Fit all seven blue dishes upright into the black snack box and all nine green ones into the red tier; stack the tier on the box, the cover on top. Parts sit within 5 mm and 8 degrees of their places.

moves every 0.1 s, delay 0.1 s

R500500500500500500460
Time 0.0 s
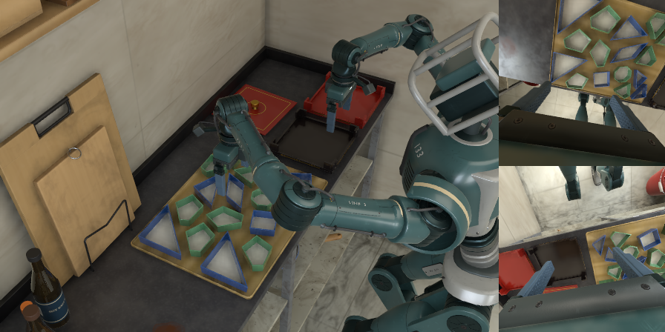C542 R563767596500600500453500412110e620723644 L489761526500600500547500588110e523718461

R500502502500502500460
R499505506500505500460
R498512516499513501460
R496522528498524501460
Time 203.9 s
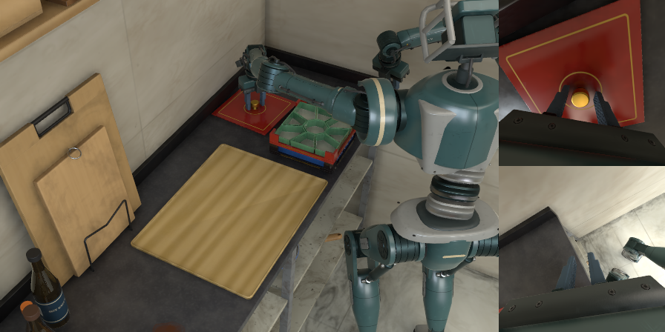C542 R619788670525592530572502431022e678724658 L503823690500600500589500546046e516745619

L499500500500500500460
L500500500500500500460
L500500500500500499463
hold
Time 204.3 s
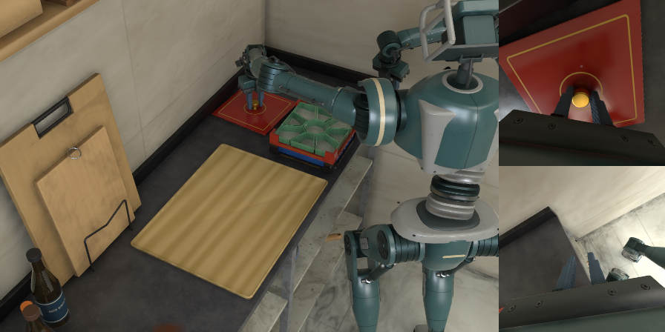C542 R619788670525592530572502431022e678724658 L503823690500600500589500546029e516745619

L500500500500500500500
hold
hold
L500496500
L500489500
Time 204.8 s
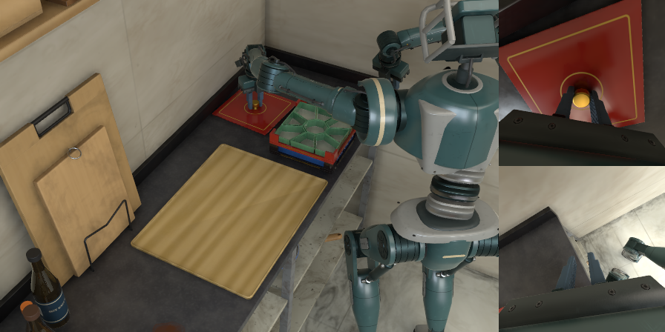C542 R619788670525592530572502431022e678724658 L503823690501600500589499546029e516746619

L500478501
L500469500
L500464500
L501463500e498482496
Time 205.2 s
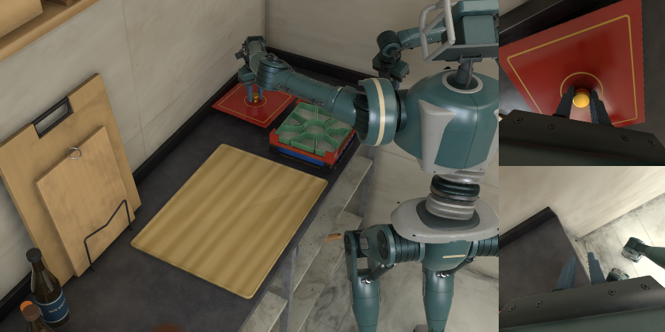C542 R619788670525592530572502431022e678724658 L503813690500600500589499546029e515742618

L501464500
L503466499
L512473494
L523481488500499500500
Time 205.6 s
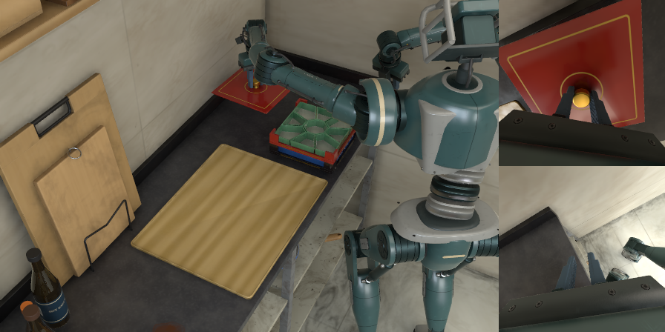C542 R619788670525592530572502431022e678724658 L505797689500600500589499546029e513734614

L534491481
L542496477500499500500e490493480
L546499475500498499500
L546499474
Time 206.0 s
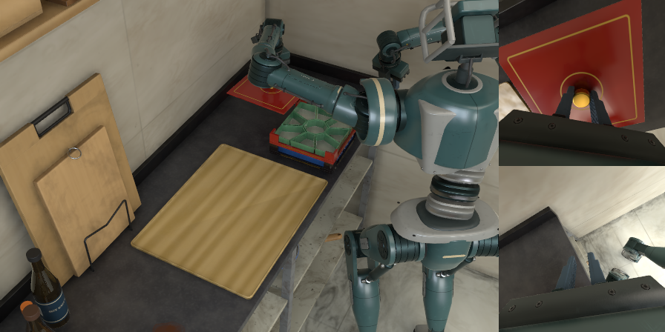C542 R619788670525592530572502431022e678723658 L522795680500600501588500548029e509732606

L546500474499499499500
L546499475499498499500
L547499475
L546499475500499500500e502495502
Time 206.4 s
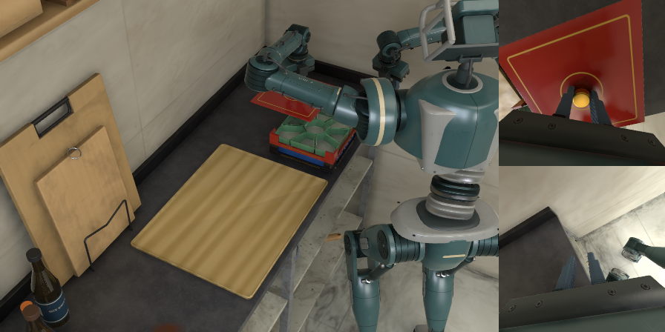C542 R619788670525592530572502431022e678724658 L539795670500600500587500550029e507732603

L546500475500499500500e502494503
L543499476499499499500e504495507
L535499480499499499500e504495507
L526499486
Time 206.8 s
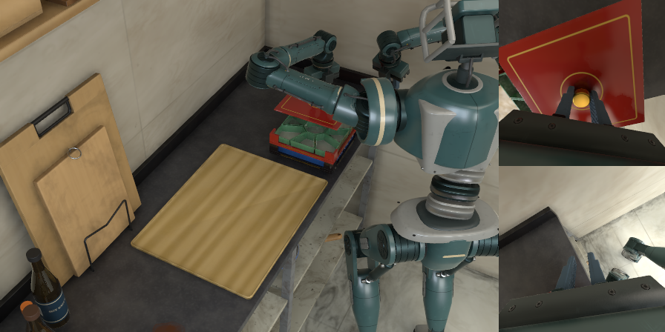C542 R619788670525592530572502431022e678723658 L560795659500600500586500551029e509730605

L514500493
L505500498
hold
hold
